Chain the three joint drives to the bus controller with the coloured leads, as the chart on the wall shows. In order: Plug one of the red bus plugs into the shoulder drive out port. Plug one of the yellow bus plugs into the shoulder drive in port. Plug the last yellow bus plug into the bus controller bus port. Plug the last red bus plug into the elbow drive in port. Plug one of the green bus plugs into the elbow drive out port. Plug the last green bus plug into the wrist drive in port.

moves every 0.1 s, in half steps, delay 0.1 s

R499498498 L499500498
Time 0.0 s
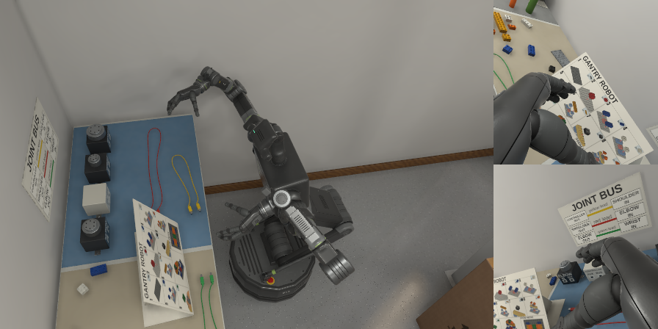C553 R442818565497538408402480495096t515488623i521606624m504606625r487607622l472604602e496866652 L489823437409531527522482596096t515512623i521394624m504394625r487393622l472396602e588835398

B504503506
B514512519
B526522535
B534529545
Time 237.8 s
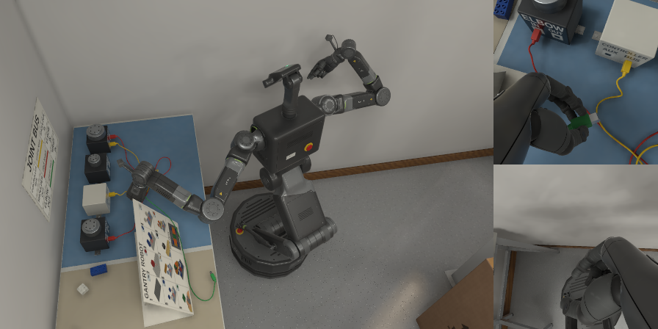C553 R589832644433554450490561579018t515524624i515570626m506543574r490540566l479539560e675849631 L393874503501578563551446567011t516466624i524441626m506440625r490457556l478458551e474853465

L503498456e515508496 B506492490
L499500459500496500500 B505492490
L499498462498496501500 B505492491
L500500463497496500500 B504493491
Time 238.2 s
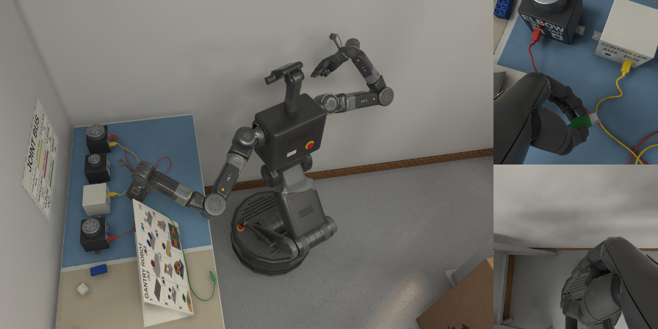C553 R594832647431554452493561579018t515524624i515570626m506543574r490540566l479539560e678849632 L393874503501577563551445566011t516466624i524441626m506440625r490457556l478458551e475854471

L503498466499496498500 B504494492
L500498469500496500500 B504494492
L500498472 B504494493
L499498474500498500500e507508499 B503494493
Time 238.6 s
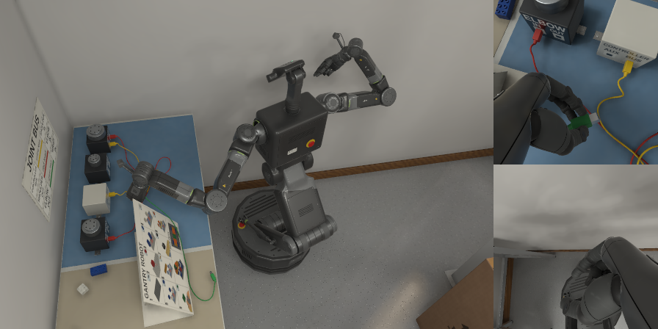C553 R597832649430554454494560579018t515524624i515570626m506543574r490540566l479539560e681849632 L393874502501578563551446567011t516466624i524441626m506440625r490457556l478458551e477853475

L501498476500496500500e507508499 B503495494
L502498477 B503496495
L502498480 B503496496
L500500484 B502497496
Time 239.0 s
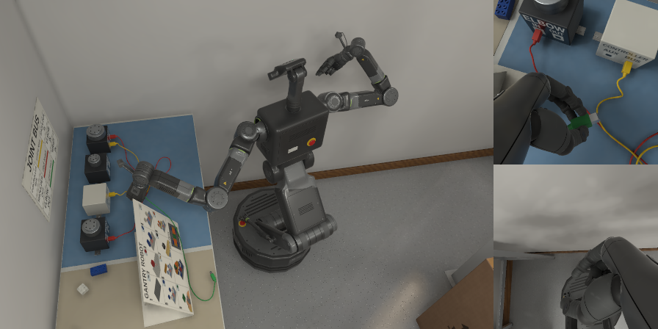C553 R600832651429554455496561579018t515524624i515570626m506543574r490540566l479539560e684849632 L393874502500578563551446567011t516466624i524441626m506440625r490457556l478458551e477854478

L500498487500498500500 B502497496
L498498488 B502498497
L499498493 B501498498
L500498497 B501499498
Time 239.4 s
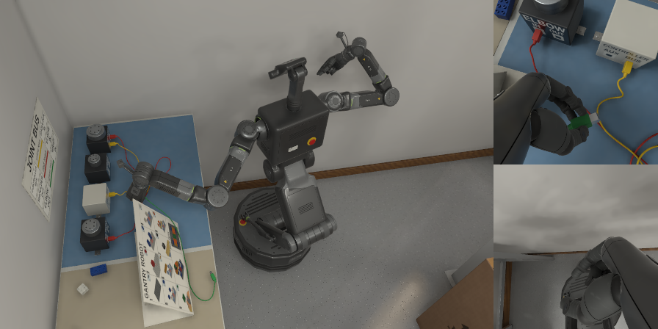C553 R601832652429554456497561580018t515524624i515570626m506543574r490540566l479539560e685849632 L393874502500577563551445567011t516466624i524441626m506440625r490457556l478458551e477853480

L500498497
L500498497
hold
hold
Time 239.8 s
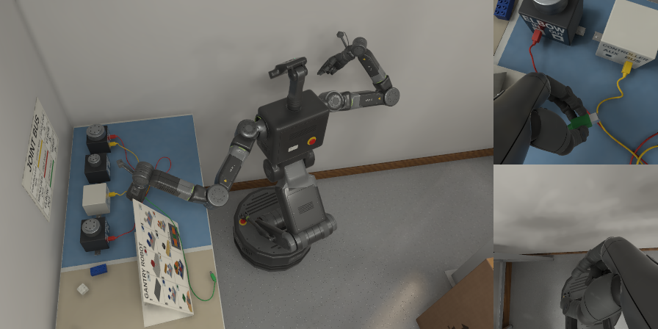C553 R602832652428554456497561580018t515524624i515570626m506543574r490540566l479539560e685849632 L392874502501578563551445566011t516466624i524441626m506440625r490457556l478458551e477853481

hold
hold
L496502498496494501500
L492508491490486503500
L487514485484476503500t502487496i498509497
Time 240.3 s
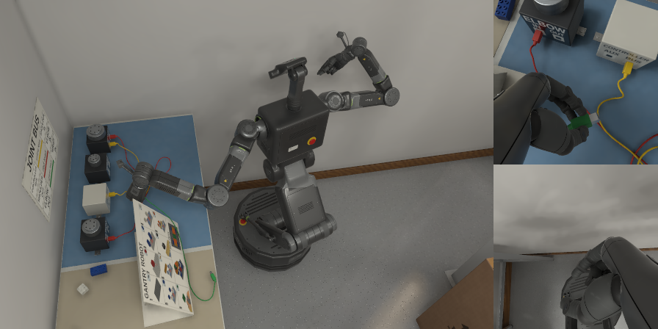C553 R602832652428554456497561580018t515524624i515570626m506543574r490540566l479539560e685849632 L392874502500578563550446567011t516466624i524441626m506440625r490457556l478458551e478853481

L485518482481472505500
L483520480478468505500
L482520479478468505500e500498500
L482520479478468505500e496496501
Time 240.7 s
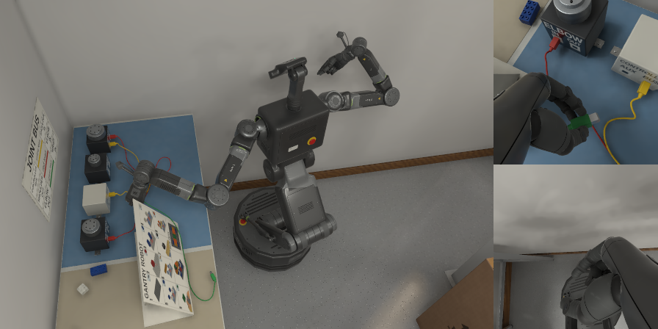C553 R602832652428554456497561580018t515524624i515570626m506543574r490540566l479539560e685849632 L389878497487585552539456581011t516467624i524441626m506440624r490457556l478458551e479852480

L481520480478468505500e488498505
L482522481478468505500
L482520481480468504500
L482522479478468505500
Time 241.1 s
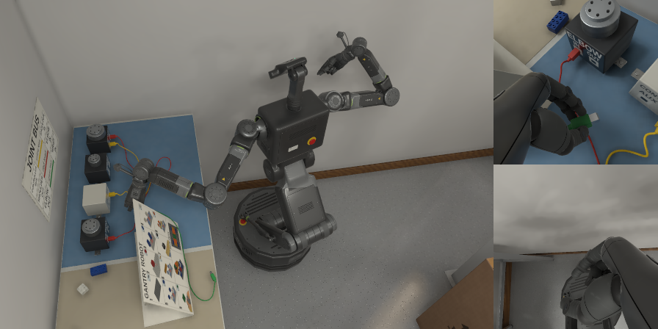C553 R602832652428554456497561580018t515524624i515570626m506543574r490540566l479539560e685848632 L384883492474590534520470593011t516467624i524441626m506440624r490457556l478458551e476851481

L481522480478466505500
L479522481478466505500
L479524478480468504500e467496517
L480530473480470504500e469502518
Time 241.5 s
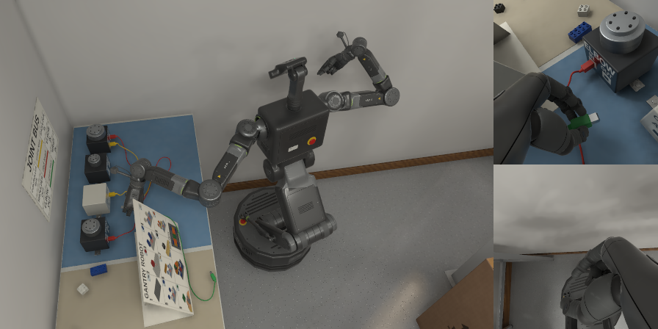C553 R602832652428554456497561580018t515524624i515570626m506543574r490540566l479539560e685848632 L380888487466593514499484599011t516467624i524441626m506440624r490457556l478458551e471849483

L480534467480470504500e471504519
L485536463484478503500
L491538461491488502500
L496536461496496501500
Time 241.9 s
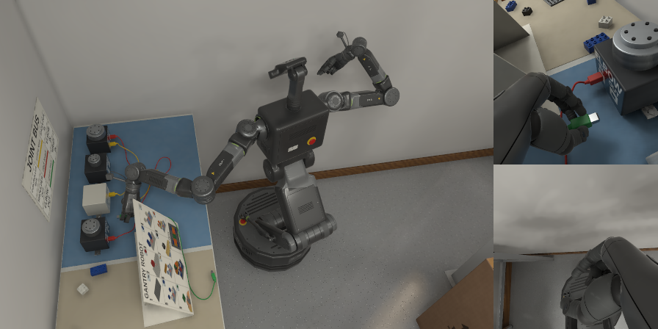C553 R602832652428554456497561580018t515524624i515570626m506543574r490540566l479539560e685849632 L376895479462593496480497598011t516467624i524441626m506440624r490457556l478458551e465849487

L497530466498498501500
L499518480
hold
hold
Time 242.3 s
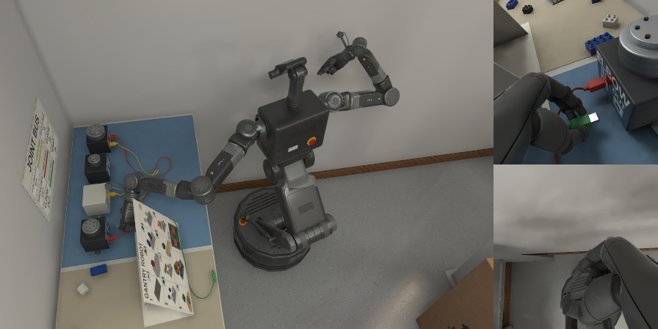C553 R602831652428554456497560580018t515524624i515570626m506543574r490540566l479539560e685849632 L375901472462592493478498598011t516467624i524441626m506440624r490457556l478458551e465850487

hold
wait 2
L501496504
L502496506
hold
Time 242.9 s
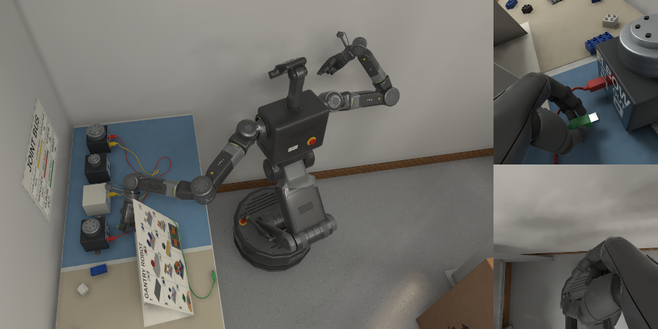C553 R602832652428554456497561580018t515524624i515570626m506543574r490540566l479539560e685849632 L375901473462592493478498598011t516467624i524441626m506440624r490457556l478458551e465850487

hold
L500498503
hold
L494498499497500500500
L482496494491502502500e486504509
L471496490487504503500
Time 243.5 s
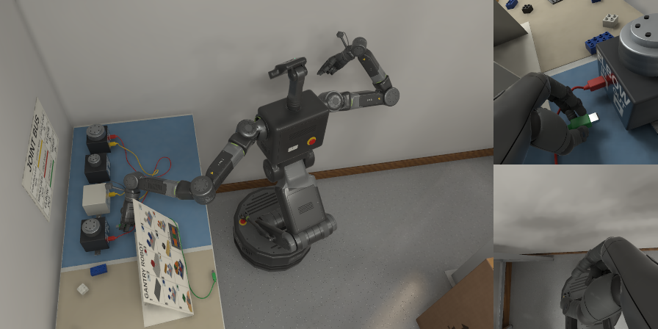C553 R602832652428554456497561580018t515524624i515570626m506543574r490540566l479539560e685849632 L375901473462592493478498598011t516467624i524441626m506440624r490457556l478458551e465849487

L470498492490504503500
L475498495493502501500
L480496498
L484496500
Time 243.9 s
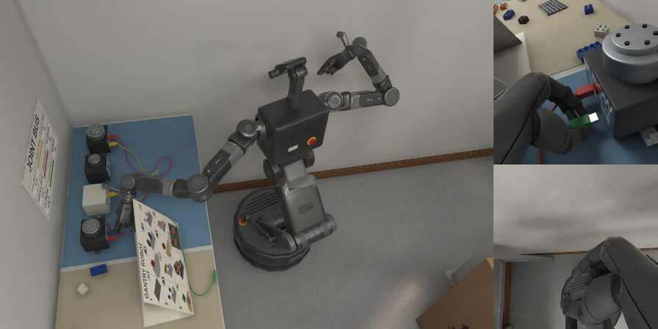C553 R602832652428554456497561580018t515524624i515570626m506543574r490540566l479539560e685849632 L370901470461591488480505598011t516467624i524441626m506440624r490457556l478458551e461849490

L487498500
L490498501
hold
hold
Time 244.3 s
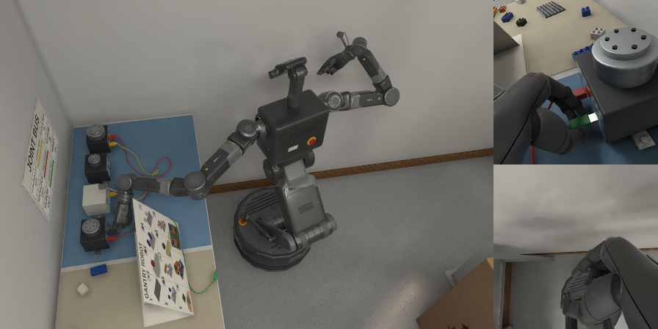C553 R602832652428554456497561580018t515524624i515570626m506543574r490540566l479539560e685849632 L367901470461591487480505598011t515467624i523441626m506440624r490457556l478458551e458848492

hold
L491498502
L487496500
L488496502500500500500
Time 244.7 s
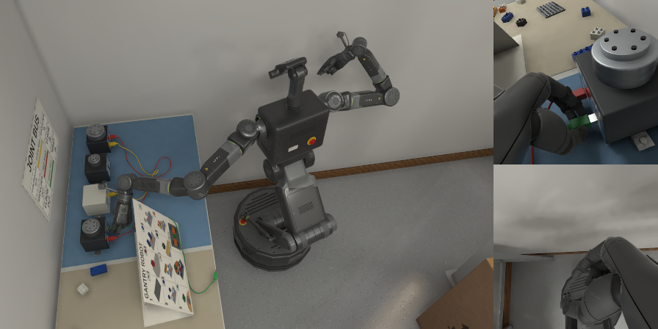C553 R602832652428554456497561580018t515524624i515570626m506543574r490540566l479539560e685849632 L367901470461591487480505598011t515467624i523441625m506440624r490457556l478458551e458848492

hold
hold
L495498504
Lt503490497i499506498m500504499
L498498504t501497499i500502499m500501499
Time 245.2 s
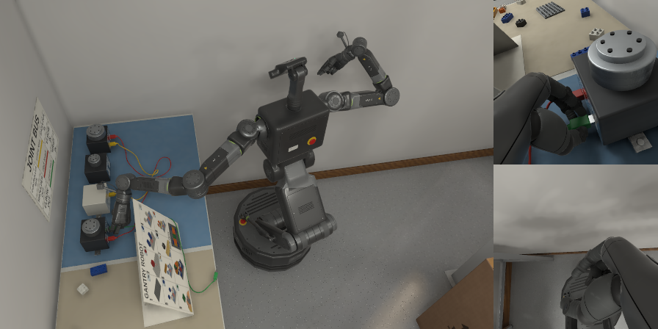C553 R602832652428554456497561580018t515524624i515570626m506543574r490540566l479539560e685849632 L366901469461591487480505598011t514467624i523441625m506440624r490457556l478458551e457848493

L500498503t500501500i500499500m500499500
L503498503t500501500i500499500
L504496502500498500500t500502500i500498500m500498500
L507498502503492503500i500498500m500498500
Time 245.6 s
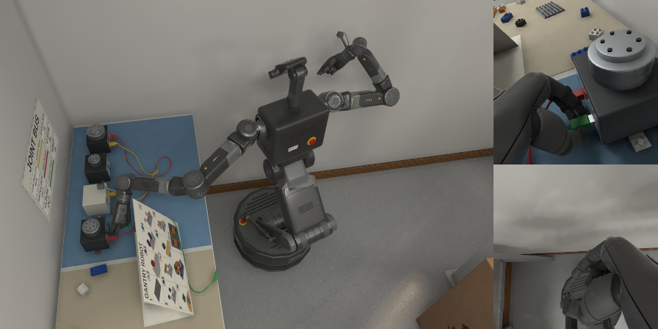C553 R602832652428554456497561580018t515524624i515570626m506543574r490540566l479539560e685849632 L366901470461591487480505598014t514468624i524439626m506439624r490457556l478458551e457848492

L509498505505486509500
L514500507509478514500i500498500r500500501l500500501e507516496
L516500507511472517500i500498500r500503503l500501504e512518495
L518500509513470518500m500499501r500502506l501503504e512520495
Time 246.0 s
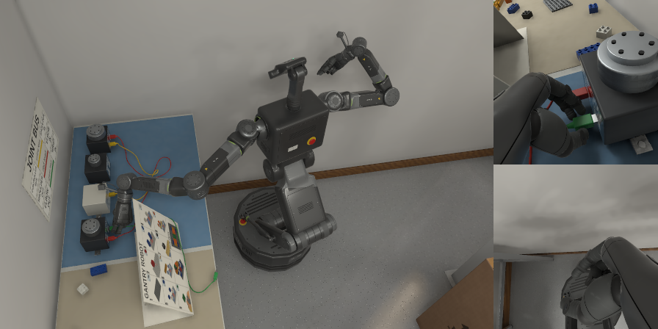C553 R602831652428554456497561580018t515524624i515570626m506543574r490540566l479539560e685849632 L367901470458590487471501596018t514470624i524437626m506437624r490457556l478458551e458849492

L519502507513470518500t501501501r500501504l500501504
L518502509511470517500r500500503e509506495
L516502510511470517500t501501500r500500502l500500502e506496495
L512498508509476514500e506494495
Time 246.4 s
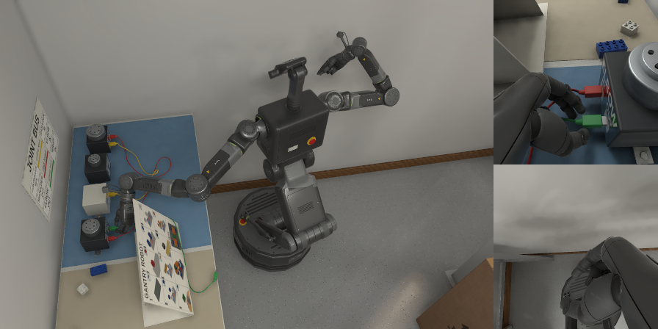C553 R602832652428554456497561580018t515524624i515570626m506543574r490540566l479539560e685849632 L371902471450585484453488587020t515470625i524436626m506436625r490459561l478460555e460852491

L511498507508482509500r500500502l500500502
L507498502504490505500r500500502l500500502
Lr500500502
Lr500500502
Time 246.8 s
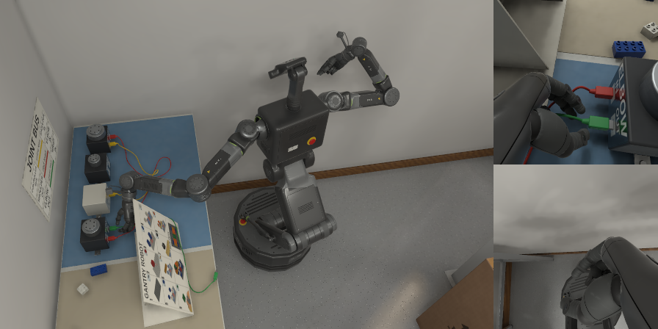C553 R602832652428554456497561580018t515524624i515570626m506543574r490540566l479539560e685849632 L373902472446582482443480579020t515471624i524436626m506436625r490459564l478460558e460852491

L500498503l501500501
hold
L500498503500498500500t500496500i500506500m500505500l501501501
L500498503500494500500
L498498504500490500500i500506500m500506500
L498496504500490500500t500496501i500506500m500506500
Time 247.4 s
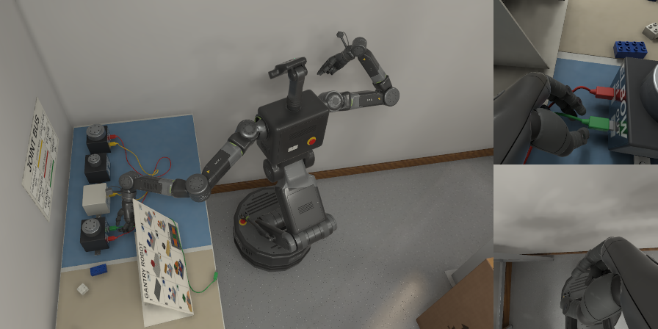C553 R602832652428554456497561580018t515524624i515570626m506543574r490540566l479539560e685849632 L373902472446582481441480578014t515468624i524440626m506439626r490459566l479461559e460852491

L498496504500490500500i500506500m500506500
L498498504500490500500t500496500i500506500m500506500
L498498504500490500500t500493499i500507499m500506499
L495498504498490501500t500493499i500502499m500506499
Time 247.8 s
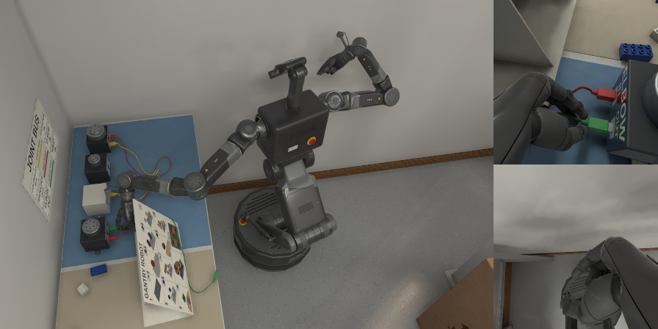C553 R602832652428554456497561580018t515524624i515570626m506543574r490540566l479539560e685849632 L372902472448582477436480574004t515465625i524445626m506446626r490459566l479461560e457851493

L495498504498490501500m500506500
L495498504500490500500t502492497i498507498m499504498
L497498503500492500500t502492497r500500499l500499499
L496498501500494500500i498508498m499504497r500500498l500499498
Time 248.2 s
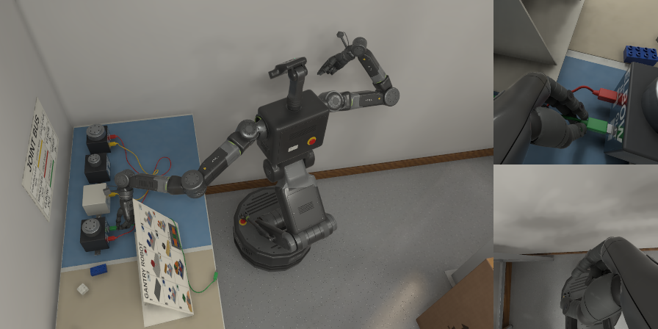C553 R602832652428554456497561580018t515524624i515570626m506543574r490540566l479539560e685849632 L372902472449582473431479569000t514461625i524447626m507450626r490459566l479461560e455850495

L494498502
L490498503
L487498506r500500499l500500499
L484500506
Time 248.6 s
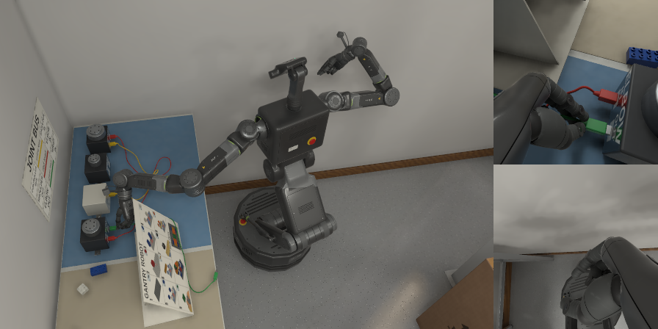C553 R602832652428554456497561580018t515524624i515570626m506543574r490540566l479539560e685849632 L372901472450582472429480567000t513460624i524448626m506451625r490459564l479460558e453850496

L484500506
hold
hold
hold
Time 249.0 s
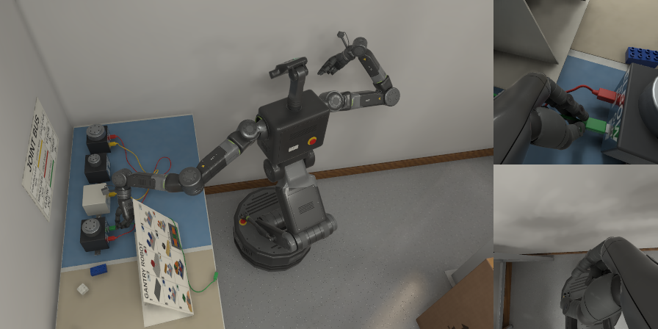C553 R602832652428554456497561579018t515524624i515570626m506543574r490540566l479539560e685849632 L371901472450582472428480567000t513459624i524448626m506450625r490459563l479460557e452850497

L484502503
L481502503501504502500
L480502501
L479502500
L479504500498504501500
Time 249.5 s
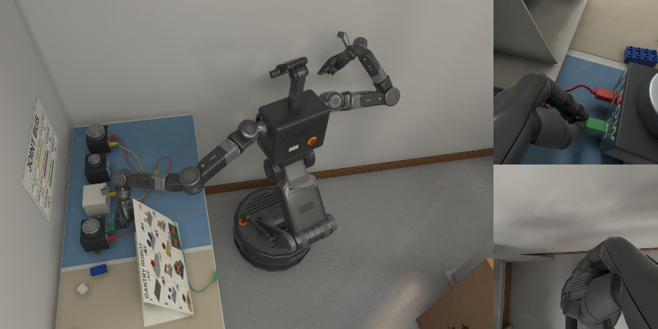C553 R602832652428554456497561579018t515524624i515570626m506543574r490540566l479539560e685849632 L370901472450582472429479567000t513459623i524447626m506450625r490459563l479460557e452849498

L480504501498506501500
L478504502
hold
hold
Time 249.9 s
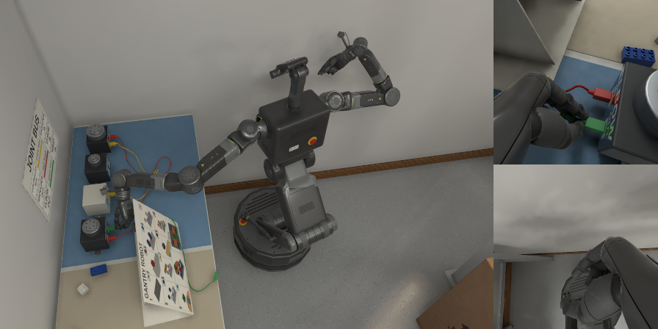C553 R603832652428554456497561579018t515524624i515570626m506543574r490540566l479539560e685849632 L370901472450582472430480568000t513458623i524447627m506449626r490459563l479460557e451849498

hold
L487504503501502502500e504506499
L495504504e509508492
L503504503500500500500e511510491
L507504502
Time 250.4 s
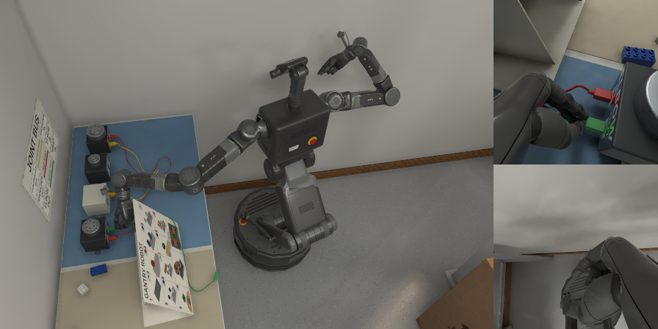C553 R602832652428554456497561580018t515524624i515570626m506543574r490540566l479539560e685848632 L370901472450582473430480568000t513458623i525447627m506449626r490459563l479460557e452850498

hold
L503502503500500500500
L498500504
L495500504
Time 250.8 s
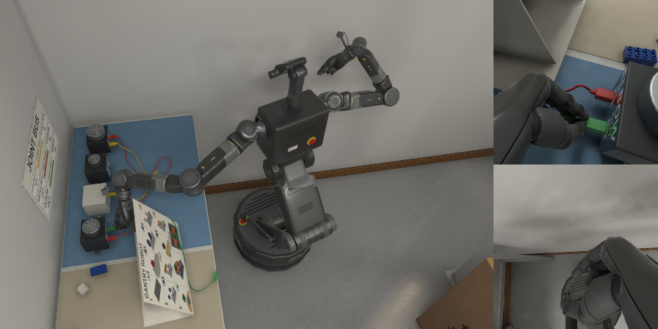C553 R602832652428554456497561580018t515524624i515570626m506543574r490540566l479539560e685849632 L370902472450582472430480568000t514459624i525448626m506451625r490459563l479460557e453851497

L493500504
L493500504
hold
hold
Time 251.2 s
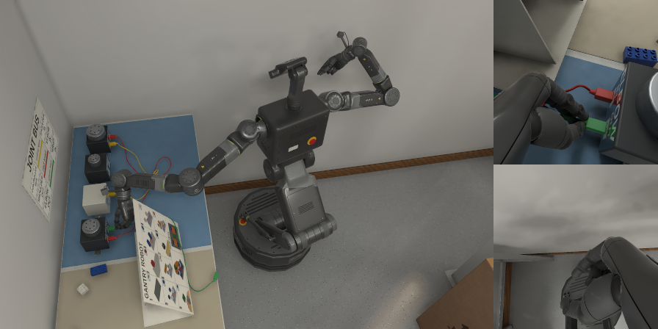C553 R602832652428554456497561580018t515524624i515570626m506543574r490540566l479539560e685849632 L370902472450582472429480568000t513459624i524448626m506451625r490459563l479460557e452850498

hold
L497502503t502500500i499501500m500496500
Lt502512501i502489500m501486501r500500502l500500501
L500500503t502519501i500482500m500482501l500500502
L500500503t502521501i499480499m500481500l500501502
L504498502t501515500i499486499m500487500r500500502l500500501
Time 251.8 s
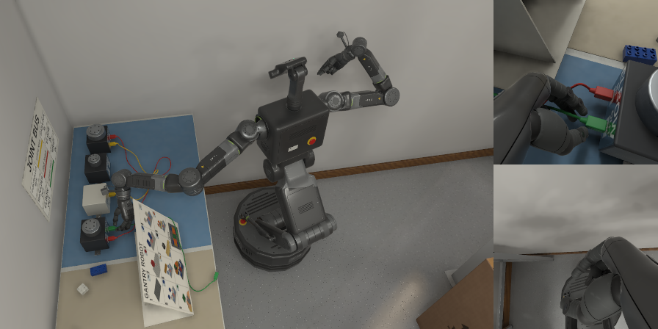C553 R602832652428554456497561580018t515524624i515570626m506543574r490540566l479539560e685849632 L370902472450582472430480568020t515471624i525436626m506436626r490459565l479460558e452850497

L505490503t500506500i499494499l500500501
L508478506t500501500
L509460514e507482489
L511444517i500501500e511474485
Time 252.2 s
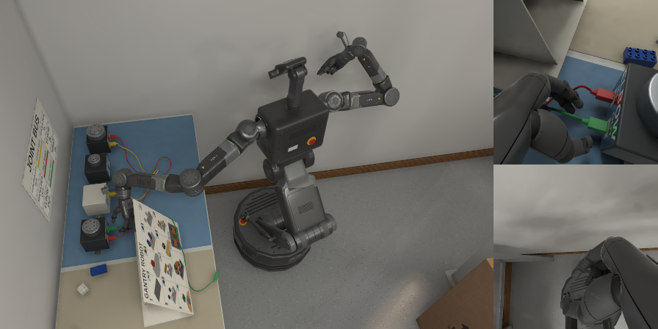C553 R602831652428554456497561580018t515524624i515570626m506543574r490540566l479539560e685849632 L371900473450582472429480568039t515481624i524426625m506427626r490460566l478461559e453850497

L513438518e507472486
L511446517e508474488
L507466512
hold
